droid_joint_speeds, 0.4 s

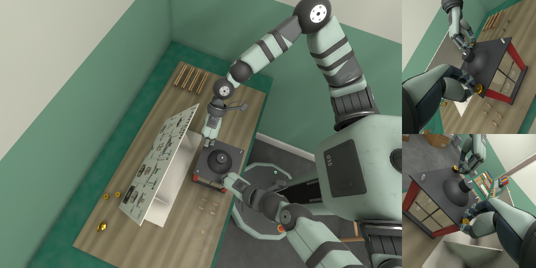R joints 134 33 25 105 -1 -26 -81, 493 -122 190, 2 7 -100, 27 96 7, 12, tips 13 27 104, 20 50 105, 5 54 105, -8 36 47. L joints 139 21 42 132 23 18 -30, 423 36 197, 6 -4 -100, -77 63 -7, 0, tips 8 -37 101, 20 -49 105, 6 -47 106, -8 -34 51. Torso joints 726. Base. Camera 573 147 880, -6 -38 -92, -100 -5 8

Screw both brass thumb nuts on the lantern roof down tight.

[-0.01, 0.00, 0.00, -0.01, 0.00, -0.01, 0.00, 0.99, 0.001, 0.002, -0.003, 0.000, 0.000, 0.000, 0.000, -0.003, -0.003, 0.000, 0.000, 0.000, 0.06, 0.02, 0.02, 0.00, 0.02, -0.08, 0.02, 0.90, -0.002, 0.003, 0.001, 0.000, -0.005, 0.001, 0.001, -0.013, 0.004, 0.000, 0.000, 0.009, 0.000, 0.000, 0.000, 0.000]
